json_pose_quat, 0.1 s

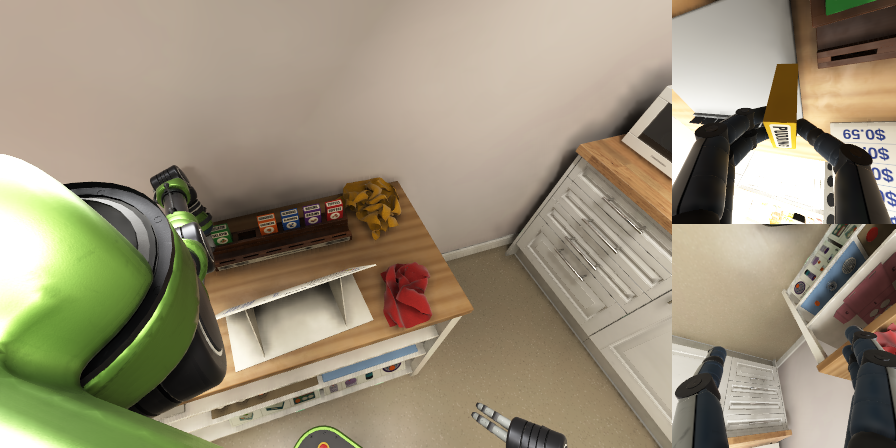R 368 -239 122, 32 17 -93, -1 98 17, 126, tips 0 -75 146, 12 74 147, -12 74 147. L 323 686 137, -44 3 -90, 44 -86 -25, 23, tips 0 20 145, 12 -21 146, -12 -18 147. Base. Head 32 52. Camera 96 42 975, 52 33 -79, 53 -85 0
{"right": {"position": [0.368, -0.239, 0.122], "rotation": [0.160, 0.010, 0.983, 0.087], "gripper": 0.126, "thumb": [0.000, -0.075, 0.146], "index": [0.012, 0.074, 0.147], "middle": [-0.012, 0.074, 0.147]}, "left": {"position": [0.323, 0.686, 0.137], "rotation": [0.074, -0.941, -0.251, 0.214], "gripper": 0.023, "thumb": [0.000, 0.020, 0.145], "index": [0.012, -0.021, 0.146], "middle": [-0.012, -0.018, 0.147]}, "base": [0.000, 0.000, 0.000], "head": [0.559, 0.908]}

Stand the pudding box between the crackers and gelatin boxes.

{"right": {"rotation": [0.160, 0.010, 0.983, 0.088]}, "left": {"position": [0.363, 0.664, 0.148], "rotation": [0.007, -0.874, -0.439, 0.205], "gripper": 0.008, "thumb": [0.000, 0.006, 0.140], "index": [0.012, -0.008, 0.143], "middle": [-0.012, -0.008, 0.143]}, "head": [0.558, 0.908]}
